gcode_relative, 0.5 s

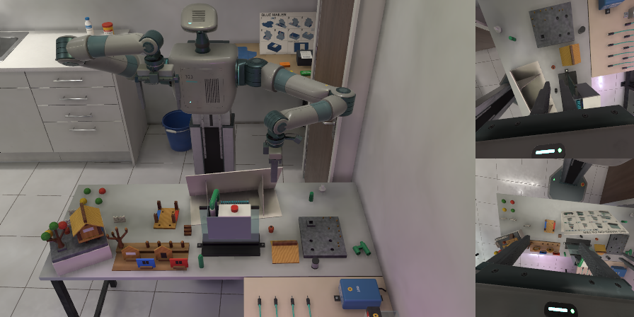R 426 -116 584, 0 0 -100, 0 100 0, 128. L 545 326 334, 0 0 -100, 100 1 0, 24. Base. Camera 1851 282 1491, -77 -6 -63, -6 100 -2

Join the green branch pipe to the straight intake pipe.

T1 G91 G1 X-1.1 Y-3.6 Z0.0 A0.0 B-0.1 C0.0 S128.0
T2 G91 G1 X-0.9 Y-2.9 Z1.3 A0.2 B0.0 C0.0 S23.6
M100 (base) 10.0 22.7 3.1
